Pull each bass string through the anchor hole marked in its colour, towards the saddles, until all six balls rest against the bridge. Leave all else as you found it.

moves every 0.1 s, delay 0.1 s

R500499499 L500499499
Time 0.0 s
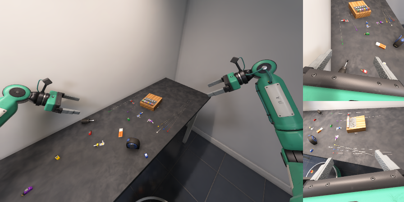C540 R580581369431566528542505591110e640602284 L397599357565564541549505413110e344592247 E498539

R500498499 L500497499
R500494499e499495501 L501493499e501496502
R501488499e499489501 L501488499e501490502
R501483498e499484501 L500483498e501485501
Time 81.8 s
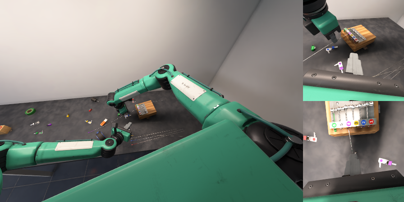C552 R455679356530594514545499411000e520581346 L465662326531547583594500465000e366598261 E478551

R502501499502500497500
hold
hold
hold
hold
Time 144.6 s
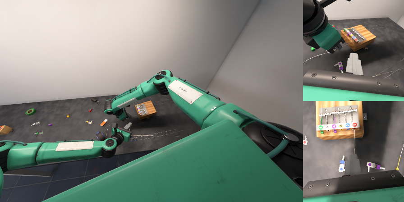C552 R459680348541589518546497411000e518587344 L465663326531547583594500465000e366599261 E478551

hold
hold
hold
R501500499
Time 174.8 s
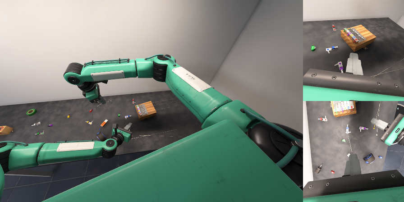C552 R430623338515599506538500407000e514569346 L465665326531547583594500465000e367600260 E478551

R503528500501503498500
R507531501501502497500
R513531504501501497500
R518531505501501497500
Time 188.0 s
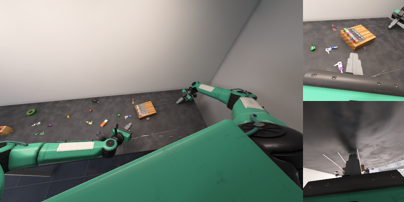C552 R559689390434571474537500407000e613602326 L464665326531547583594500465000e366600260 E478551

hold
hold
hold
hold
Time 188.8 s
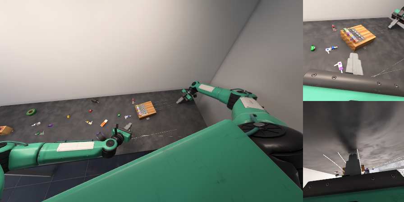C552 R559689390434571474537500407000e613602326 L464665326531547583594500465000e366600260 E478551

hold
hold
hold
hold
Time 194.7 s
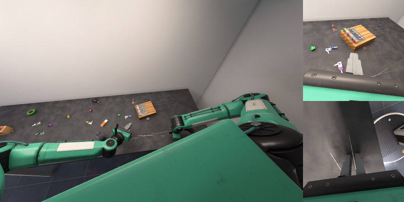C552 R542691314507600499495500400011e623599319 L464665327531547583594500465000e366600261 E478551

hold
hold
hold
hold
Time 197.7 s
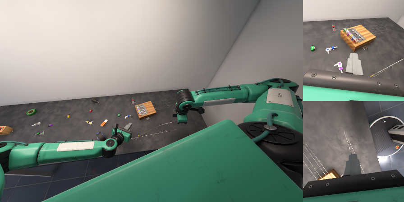C552 R542639323507600500497500400000e631576322 L464665327531547583594500465000e366600261 E478551

R496448533499495498500
R493456536499495498500
R490469539500494498500e483493519
R488481541500494498500e480496520
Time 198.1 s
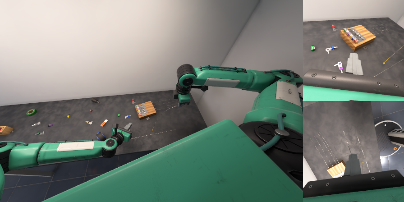C552 R540618338510599500505500400000e626571328 L464665326531547583594500465000e366600261 E478551

R485491541500493498500e477501521
R482497540501493498500
R478499537501493498500
R473499534501493499500
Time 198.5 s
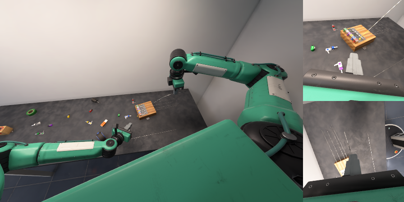C552 R534615356513599501515499401000e615572337 L464664326531547583594500465000e366599260 E478551

R467499527501493499500e466497523
R463499521501493499500e463492523
R459499515501494499500e460493522
R456500508501495499500e457489521
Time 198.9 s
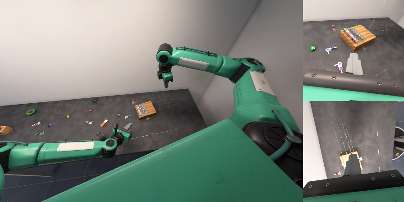C552 R519615368514599503525499403000e599570346 L464665326531547583594500465000e366600260 E478551

R454499501501496500500e458491518
R453498495501496500500e457497515
R451499488501497500500e453492514
R449499483501498500500e453487512
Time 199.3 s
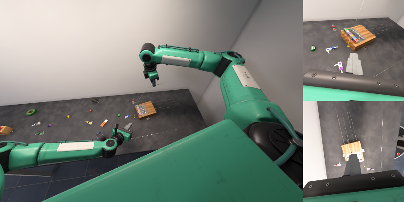C552 R499615368515599504532499405000e580566353 L464665326531547583594500465000e366600260 E478551

R448499480e451493509
R448499479e448498506
R448499479500499501500
R448499479
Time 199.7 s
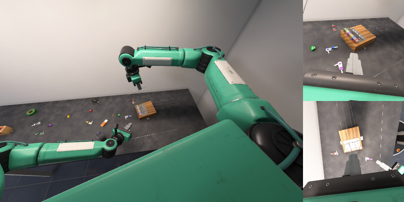C552 R476615359516599505533500406000e558563356 L464664326531547583594500465000e366600260 E478551

R449500478
R451500479
R454501481
R457502482
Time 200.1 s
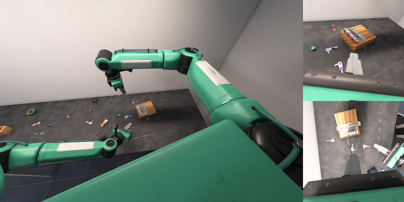C552 R454615351515599505533499406000e536565354 L465664326531547583594500465000e367599260 E478551

R461504483e460499489
R465505485501500501500
R471506488
R476506489
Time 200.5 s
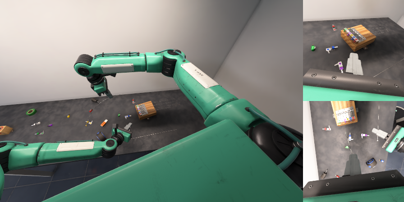C552 R436617344515599505533500406000e520565349 L465664326531547583594500465000e367599260 E478551

R482506492
R488505494
R495503497
hold
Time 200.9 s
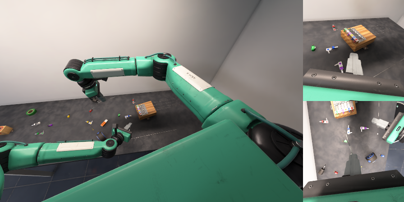C552 R429620341515599505533500406000e514566346 L465664326531547583594500465000e367599260 E478551

R502499499
hold
hold
hold
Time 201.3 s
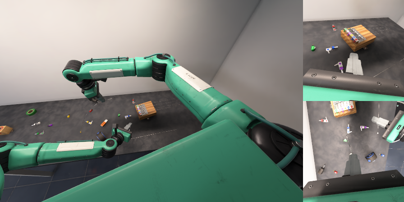C552 R429620341515599505533500406000e514566346 L465664326531547583594500465000e367599260 E478551

R502499500
R503499500
hold
hold
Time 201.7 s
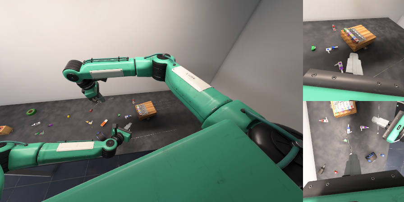C552 R429620341515599505533500406000e514566346 L465664326531547583594500465000e367599260 E478551

hold
hold
hold
R501503499
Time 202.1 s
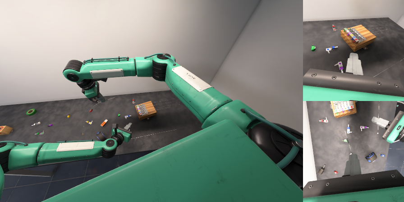C552 R429620341515599505533500406000e514566346 L465664326531547583594500465000e367599260 E478551

R501507499500500499500
R501515499
R500522499501501499500
R503528500501501498500
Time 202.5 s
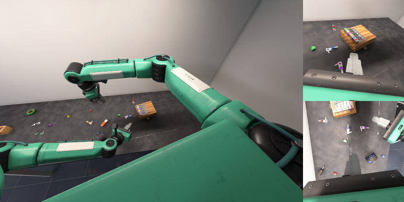C552 R429625341516599505533500406000e513570345 L465664326531547583594500465000e367599260 E478551

R506530501501501497500
R512531504502501497500e501513498
R517531506502500497500e508511501
R522531508501500497500
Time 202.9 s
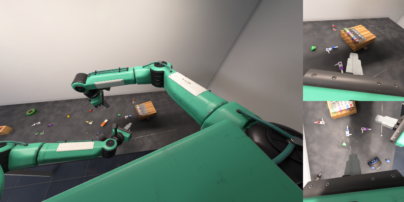C552 R432640342521598507532500405000e514576344 L465665326531547583594500465000e367600260 E478551

R525531509501500497500
R526532510501500497500
R526534510501500497500
R525533509501500498500
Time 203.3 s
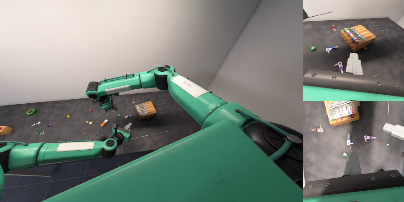C552 R442654347525596508532500405000e520583346 L465664326531547583594500465000e367599260 E478551

R524532509501500498500
R522530508e510512500
R520528507500500499500e509510500
R516525505
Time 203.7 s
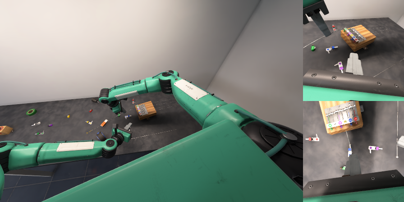C552 R451669351528596509532500405000e526589346 L465665326531547583594500465000e367600260 E478551

R512523503
R507518502501500500500
R504514501
R503510500
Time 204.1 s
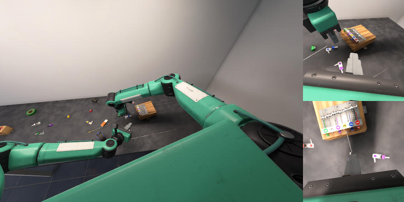C552 R455678352528595510532500405000e527593345 L465664326531547583594500465000e366599260 E478551

R502505500
R501501500
hold
hold
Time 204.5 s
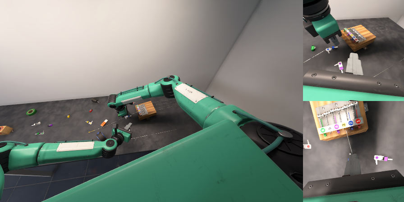C552 R456681353528595510532500405000e527594345 L465664326531547583594500465000e367599260 E478551

R501499499
hold
hold
R502499500
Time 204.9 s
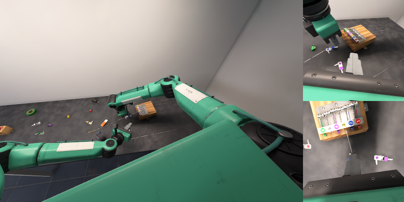C552 R456681353528595510532500405000e527594345 L465664326531547583594500465000e367600260 E478551

R503500501
hold
hold
hold
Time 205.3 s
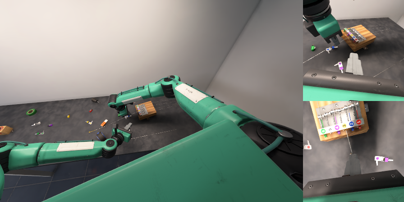C552 R456681353528595510532500405000e528594345 L465664326531547583594500465000e367600260 E478551

hold
hold
R502499500
R503499501
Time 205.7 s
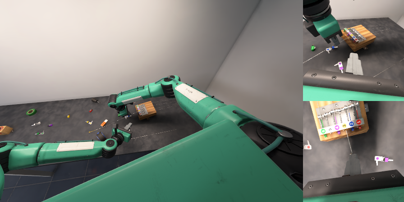C552 R456681353528595510532500405000e528594345 L465664326531547583594500465000e367600260 E478551

R504498501
R505498501
R505499501
R503499500
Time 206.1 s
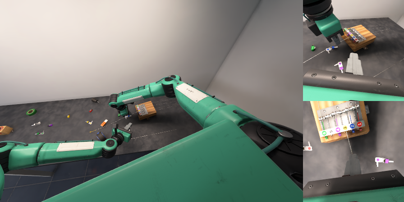C552 R458681354528595510532500405000e530594345 L465664326531547583594500465000e367600260 E478551

hold
hold
hold
R503498500
